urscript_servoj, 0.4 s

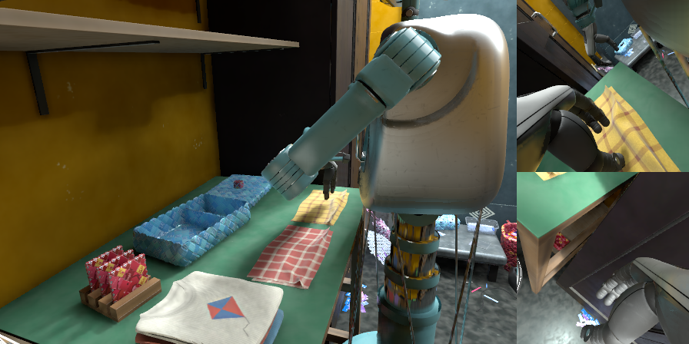R joints 23 93 -96 126 -9 -33 97, 140 -401 771, -34 0 -94, 94 0 -34, 42, tips 15 18 124, 21 75 126, 4 75 125. L joints 50 16 -87 112 44 -59 2, 258 -86 851, 0 0 -100, 0 100 0, 42, tips 15 -18 124, 21 -75 125, 4 -75 125. Torso joints 348. Base. Camera 43 973 1258, 38 -88 -30, -92 -38 -5
servoj([0.4055, 1.6211, -1.6675, 2.1980, -0.1502, -0.5839, 1.6947]) # right
rq_move(143) # right
set_thumb([0.015, 0.018, 0.124]) # right
set_index([0.021, 0.075, 0.126]) # right
set_middle([0.004, 0.075, 0.125]) # right
servoj([0.8657, 0.2848, -1.5140, 1.9593, 0.7699, -1.0361, 0.0355]) # left
rq_move(143) # left
set_thumb([0.015, -0.018, 0.124]) # left
set_index([0.021, -0.075, 0.125]) # left
set_middle([0.004, -0.075, 0.125]) # left
set_torso([0.348])
set_base([0.000, 0.000, 0.0000])

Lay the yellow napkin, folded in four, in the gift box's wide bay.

servoj([0.4050, 1.6209, -1.6686, 2.1986, -0.1547, -0.5854, 1.6982]) # right
set_thumb([0.016, 0.018, 0.124]) # right
set_middle([0.004, 0.076, 0.126]) # right
servoj([0.8649, 0.2855, -1.5143, 1.9608, 0.7671, -1.0359, 0.0366]) # left
set_base([-0.002, 0.000, 0.0000])
